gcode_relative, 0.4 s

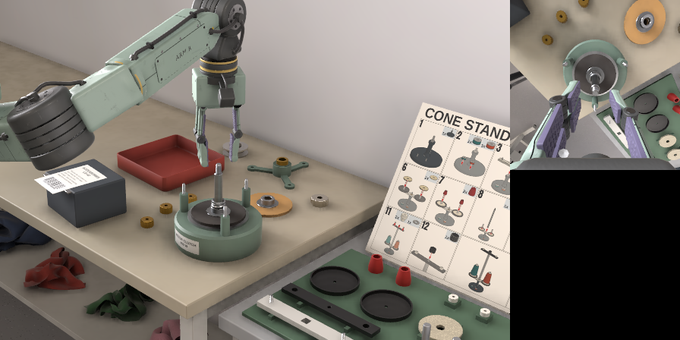R 528 -318 979, 0 0 -100, 83 -57 0, 41. Base. Camera -433 -1293 1571, 67 62 -42, 69 -73 2

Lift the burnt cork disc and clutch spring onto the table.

G91 G1 X-0.2 Y0.1 Z-18.8
